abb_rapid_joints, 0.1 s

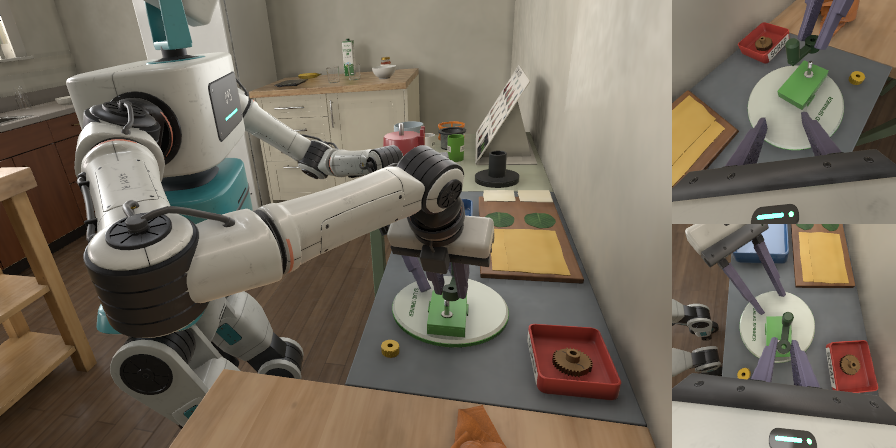R joints 66 66 -69 102 -83 65 -33, 497 -245 100, 21 46 -86, 90 -43 -1, 25. L joints 46 13 -61 91 -132 61 -3, 508 -112 31, 30 -61 -74, -90 -44 0, 64. Torso joints 328. Base. Camera 354 -838 497, -4 91 -42, 99 0 -10
T_ROB_R: MoveAbsJ [66.3,65.9,-69.1,102.2,-83.0,65.4,-33.2], vmax, fine, tool0;
T_ROB_R: g_MoveTo 24.8;
T_ROB_L: MoveAbsJ [45.9,13.5,-60.7,91.4,-131.5,60.5,-3.0], vmax, fine, tool0;
T_ROB_L: g_MoveTo 64.3;
Set_torso [328.0];
Set_base [0.0,0.0,0.0];

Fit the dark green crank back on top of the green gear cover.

T_ROB_R: MoveAbsJ [66.1,63.6,-69.8,99.6,-80.2,66.0,-40.9], vmax, fine, tool0;
T_ROB_R: g_MoveTo 0.4;
T_ROB_L: MoveAbsJ [46.0,13.4,-61.0,91.1,-131.8,60.9,-2.9], vmax, fine, tool0;
T_ROB_L: g_MoveTo 64.4;
Set_torso [326.4];
